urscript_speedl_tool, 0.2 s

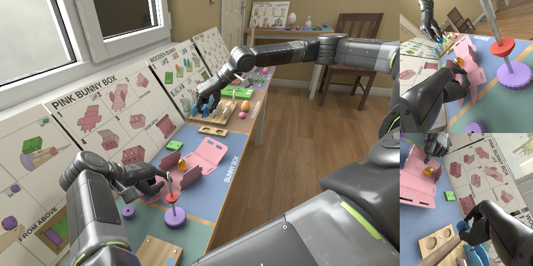R 7 370 724, -15 97 21, -96 -9 -27, 13, tips 15 27 124, 15 65 125, 6 44 66, -9 40 58, -21 39 53. L -153 473 421, 8 99 12, -56 15 -82, 0, tips 33 -78 95, 29 -110 121, 5 -41 64, -10 -38 59, -22 -38 54. Base. Camera 473, -2 54 84, 100 4 0

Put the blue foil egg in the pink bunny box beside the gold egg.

speedl(in_tool([0.110, 0.077, -0.108, -0.06, 0.01, -0.22]), a=5) # right
rq_move(255) # right
set_thumb([0.000, 0.000, 0.000]) # right
set_index([0.000, 0.000, 0.000]) # right
set_middle([0.000, 0.000, -0.007]) # right
set_ring([0.000, 0.000, 0.000]) # right
set_little([0.000, 0.000, 0.000]) # right
speedl(in_tool([0.000, 0.000, 0.000, 0.00, 0.00, 0.00]), a=5) # left
rq_move(253) # left
set_thumb([0.000, 0.000, 0.000]) # left
set_index([0.000, 0.000, 0.000]) # left
set_middle([0.000, 0.000, 0.000]) # left
set_ring([0.000, 0.000, 0.000]) # left
set_little([0.000, 0.000, 0.000]) # left
set_base([0.000, 0.000, 0.00])
